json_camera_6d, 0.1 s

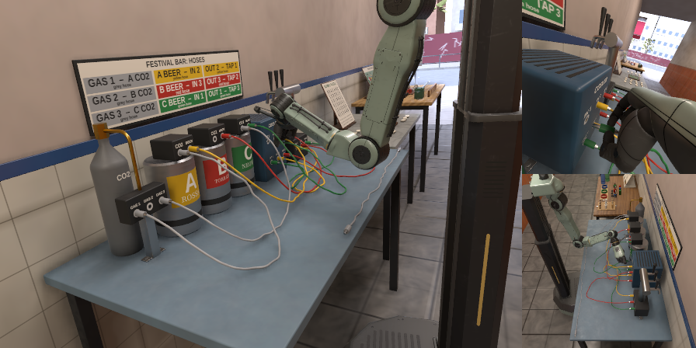R 76 -123 1493, -17 78 60, 47 -47 75, 2, tips 22 41 129, 25 69 131, 8 54 75, -14 52 67. Base. Camera 1309, -9 -95 -31
{"arm": {"position": [0.076, -0.123, 1.493], "rotation": [-0.867, -0.410, 0.282, 0.467, -0.471, 0.748], "gripper": 0.002, "thumb": [0.022, 0.041, 0.129], "index": [0.025, 0.069, 0.131], "middle": [0.008, 0.054, 0.075], "ring": [-0.014, 0.052, 0.067]}, "base": [0.000, 0.000, 0.000]}

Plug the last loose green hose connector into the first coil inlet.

{"arm": {"position": [0.074, -0.124, 1.496], "rotation": [-0.867, -0.410, 0.283, 0.467, -0.471, 0.748], "gripper": 0.000, "thumb": [0.023, 0.052, 0.124], "index": [0.026, 0.059, 0.126], "middle": [0.008, 0.054, 0.075], "ring": [-0.014, 0.052, 0.067]}, "base": [0.000, 0.000, 0.000]}
